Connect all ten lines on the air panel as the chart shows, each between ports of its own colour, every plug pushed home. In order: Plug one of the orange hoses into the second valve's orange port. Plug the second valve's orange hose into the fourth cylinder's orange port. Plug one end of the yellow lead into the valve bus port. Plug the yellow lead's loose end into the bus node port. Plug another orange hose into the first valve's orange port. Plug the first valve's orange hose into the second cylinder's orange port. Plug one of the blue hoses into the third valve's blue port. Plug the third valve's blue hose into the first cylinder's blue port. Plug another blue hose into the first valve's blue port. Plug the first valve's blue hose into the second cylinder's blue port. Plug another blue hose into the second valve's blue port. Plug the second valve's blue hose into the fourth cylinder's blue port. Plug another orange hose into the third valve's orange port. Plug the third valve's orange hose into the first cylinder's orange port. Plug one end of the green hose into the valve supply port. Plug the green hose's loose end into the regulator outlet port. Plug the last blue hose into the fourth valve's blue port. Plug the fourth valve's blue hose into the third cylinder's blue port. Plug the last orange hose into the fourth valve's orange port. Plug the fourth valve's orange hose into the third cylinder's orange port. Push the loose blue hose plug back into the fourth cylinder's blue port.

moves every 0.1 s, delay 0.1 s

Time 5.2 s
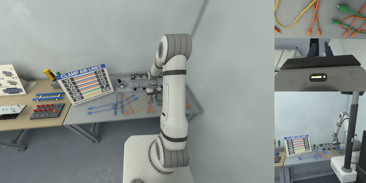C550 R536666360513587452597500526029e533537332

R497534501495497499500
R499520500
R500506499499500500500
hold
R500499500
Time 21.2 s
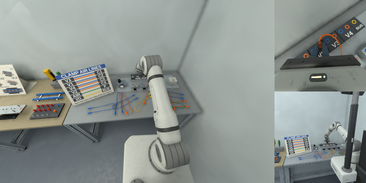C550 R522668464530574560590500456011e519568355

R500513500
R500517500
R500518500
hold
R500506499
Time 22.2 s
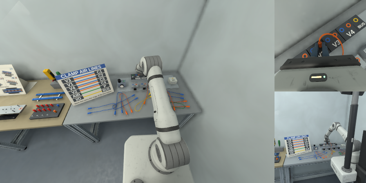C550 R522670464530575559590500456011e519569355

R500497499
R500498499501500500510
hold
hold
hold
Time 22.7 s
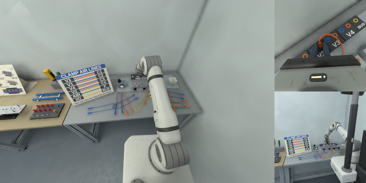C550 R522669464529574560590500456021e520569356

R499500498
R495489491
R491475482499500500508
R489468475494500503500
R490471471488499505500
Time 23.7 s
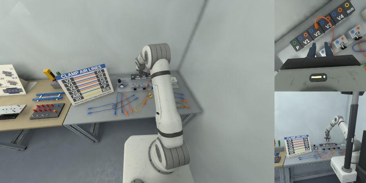C550 R516654440516592536591500459029e521549343

R501507457482497508500
R502510457481498508500
R503512457481498508500
R503513457482497507500
R503514458482497507500
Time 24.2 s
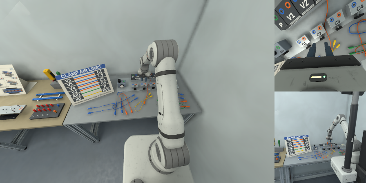C550 R517658417502600506593500463029e526544339

R503515458481498507500
R503516458481498507500
R503516458482498507500
R503516458482497506500
R503518459481497506500
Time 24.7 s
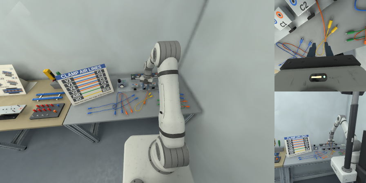C550 R519666395491596474595500468029e530546341

R503520462482498506500
R502524472484498505500
R501525484487498504500
R500517494492499502500
R501506498497500501500
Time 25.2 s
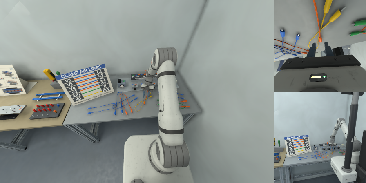C550 R520677381484584447596500471029e532556349

hold
hold
R497505493494500501487
R495509485489500503500
R494512484488501504500
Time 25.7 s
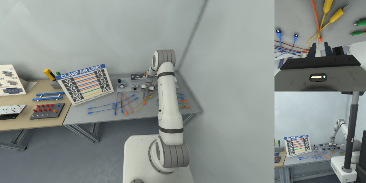C550 R519678379483581444596500471029e532559352

R496511487490501503500
R498511492493500502500
R499511497496500502500
R500510499
R500508499
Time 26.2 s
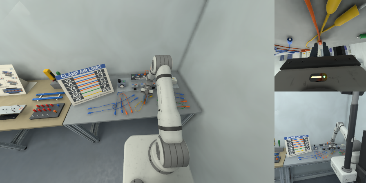C550 R518685374479570432596500471016e533569357

R500505499
hold
R499503500500500500484
hold
R500502499500500499500
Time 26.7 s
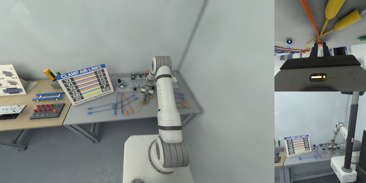C550 R518686374478570432596501470016e533570358

R500502499
hold
hold
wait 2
R501488502502500499500
R501472506506500498500
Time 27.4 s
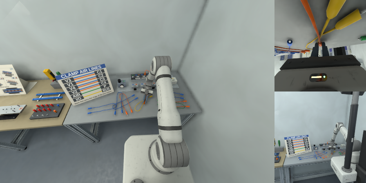C550 R517686374479570432595500470011e533570358

R502460509511499496500
R504456510515498495500
R507457513518498495500
R511459515518498495500
R515461516518498494500
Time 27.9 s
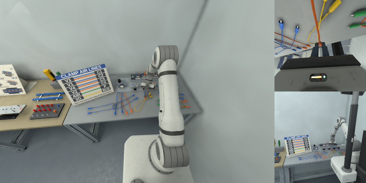C550 R519670378484582445596500472011e532550345

R517462518518498494500
R519463520518499495500
R520464521518499495500
R521466521518498495500
R522467521519498495500
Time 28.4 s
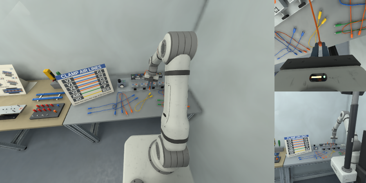C550 R528648389494597478597500475011e534533327

R524469523519498495500
R526472525518498495500
R528478528518498495500
R530484530519498495500
R532492532519498495500
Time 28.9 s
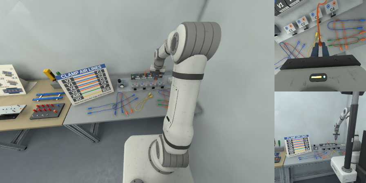C550 R541632402503599512598500478011e538525315

R533500533519498495500
R532510534519498495500
R532517533519498495500
R531523531519498496500
R529529530519498496500
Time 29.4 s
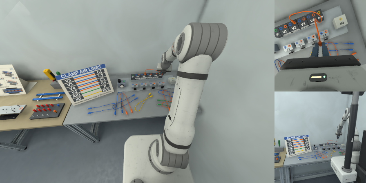C550 R558634419510589545598498482011e543527318

R527536528517497496500
R522541525514497497500
R516544519508497500500
R510545512503497502500
R503540507500497502500
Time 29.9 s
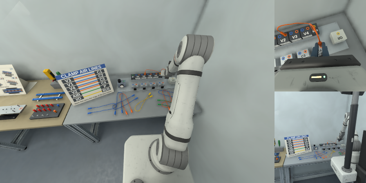C550 R571653433511574566599498486011e551539333

R501534503499498501500
R500526502
R500521501
R499512501
hold
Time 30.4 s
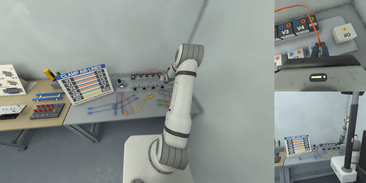C550 R572669435508574566599500489011e555550343

R500500499
hold
hold
R500503500502500500500
R500506501504500500500
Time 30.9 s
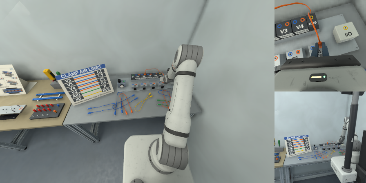C550 R571670435508574566599500489011e555551343

R500507501
R500504500
R500504499
R500506499
R500508500
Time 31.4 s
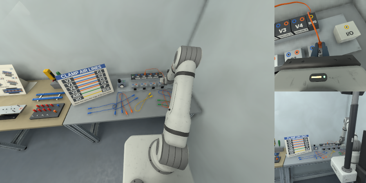C550 R571673436508572569599500489011e555553345

R500510500
R500512500
R500514500
R500514500
hold
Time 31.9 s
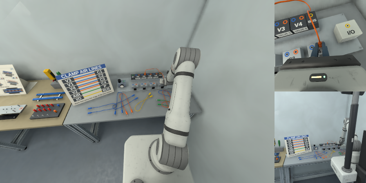C549 R571676436508571570599500489011e556555347

R500504499
R500498499
R500497499
hold
hold
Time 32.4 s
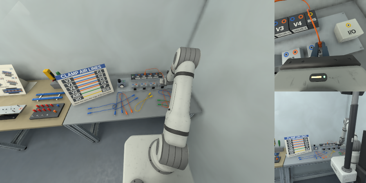C550 R571676436507572569599500489011e555555346

R500498499
R500499499501500500510
hold
hold
hold
R500500499
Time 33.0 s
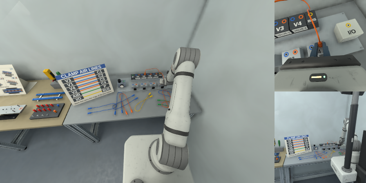C550 R571676436508571570599500489020e556555346

hold
R500498498
R499487489
R498476480499500499500
R497474479493500496500
R496481483487499493508
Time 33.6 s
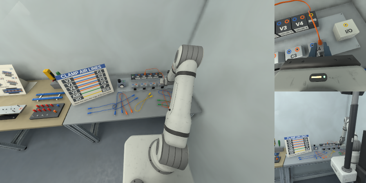C550 R571671431508572569599499489021e555549342

R496487489486496495500
R498489490487495497500
R499489490486494498500
R496488490485492499500
R493487490485490500500
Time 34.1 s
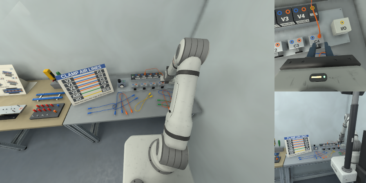C550 R570663424511585551599489497029e551541335

R494487488484489500500
R492488488484488499500
R491490489485488498500
R489492490486488497500
R488492491486487497500
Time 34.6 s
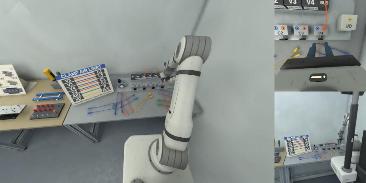C550 R566657419504596527597490520029e550539333

R486494491487486496500
R485495492488486496500
R484496493488486495500
R484497493489485495500
R484499493490484495500
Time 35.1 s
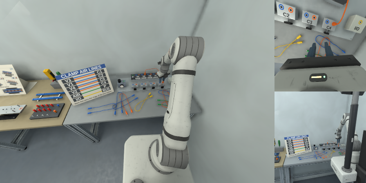C550 R558653414507600506588491546029e545540335

R484500493490484495500
R484502493491484494500
R484504494492484494500
R484504493493484494500
R485505493493483495500
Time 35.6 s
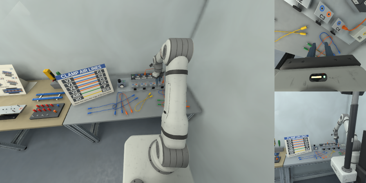C550 R550654410518598492570493571029e538543338

R486506493493483495500
R487507493494483494500
R487507494495482494500
R487507494496482494500
R488508493497482495500
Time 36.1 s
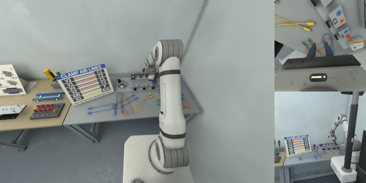C550 R543657407531594489543496590029e531544340

R489509493497482495500
R490509494497482495500
R490509495498482495500
R490509494499481495500
R490508493499481496500
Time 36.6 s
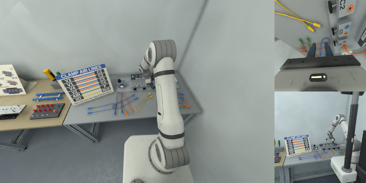C550 R537662404543590497511499599029e524544339

R491508494499481496500
R492509494500482496500
R492510494500481497500
R492509494500481497500
R493509495500481497500
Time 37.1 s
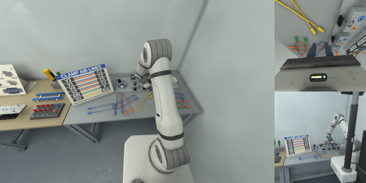C550 R533666401548587510479500598029e519543336

R493509495501481498500
R494509496501481498500
R496510496501481498500
R497511496502481498500
R499511497502481499500
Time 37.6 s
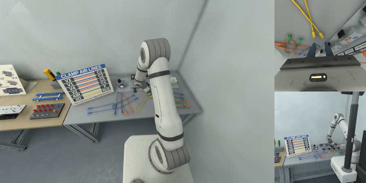C550 R529672398544585529444501583029e517542335

R500510498502481499500
R501511498501481499500
R501509498501484499500
R501505499501491500500
R500501500
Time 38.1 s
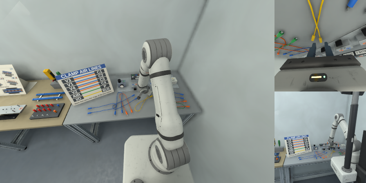C550 R529678397534583544420501560029e519543336

hold
hold
R505503507505500496491
R510507514510500493500
R510511516511500492500
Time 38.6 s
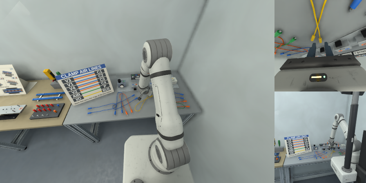C550 R530678398534581548418500558029e518544337

R507511513510500493500
R504511507508500495500
R502511502505500497500
R501510500
R500509500
